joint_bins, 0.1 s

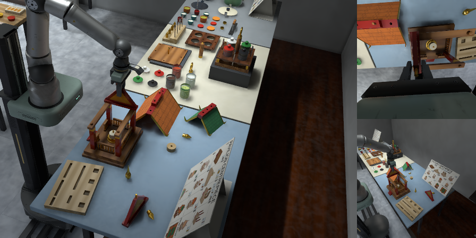R joints 49 8 55 117 -7 60 7, 428 17 1122, -3 1 -100, 3 -100 -1, 26. Torso joints 576. Base. Camera 990 -1183 2149, -17 73 -66, 95 31 10

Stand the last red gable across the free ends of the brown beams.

130 123 127 122 133 137 123 59 128 128 128 128
